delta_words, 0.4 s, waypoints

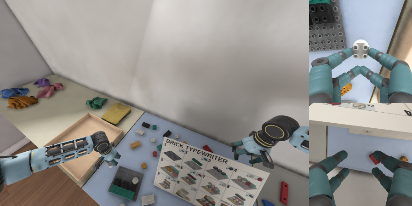R 410 517 209, 0 100 0, -97 0 25, 45, tips 19 -31 131, 19 30 131, -19 30 131, -19 -30 131. L -247 676 249, 0 100 0, -93 0 35, 24, tips 19 20 129, 19 -20 130, -19 -5 126, -19 5 126. Base. Camera 738, 0 67 74, 100 0 0

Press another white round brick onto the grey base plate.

R right 0i500500500m500500500r500500500 L right 84 up 15 near 49 tipnear 1 ccw 4 tipright 1 close 15t500471485i500545469m500530477r500471477 B500500500
